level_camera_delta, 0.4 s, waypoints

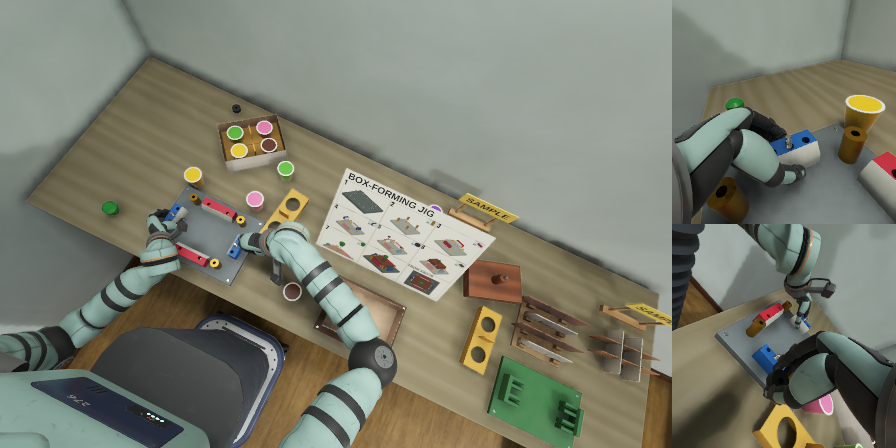R -117 865 197, 0 100 0, -94 0 35, 19, tips 13 22 105, 18 52 105, 4 54 105. L -355 930 302, 28 78 56, 90 0 -45, 29, tips 13 -18 104, 17 -60 105, 4 -60 105. Base. Camera 964, 10 95 30, 99 -11 0

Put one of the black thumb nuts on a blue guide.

R470506511500490500485t501512497i499492497m500497499 L499478500500500500511t500505500i500496500m500494500 B500500500
